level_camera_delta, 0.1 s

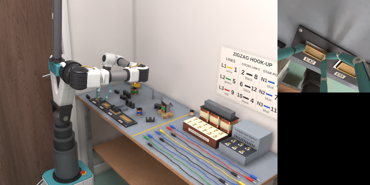R -263 1009 2083, -20 96 -21, 60 -5 -80, 38, tips 0 -54 199, 9 6 200, -9 5 200. Base. Camera 1837, 0 42 91, 100 0 0

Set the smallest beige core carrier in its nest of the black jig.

R499503499510501494485t500506500i498495499m503496498 B500500500
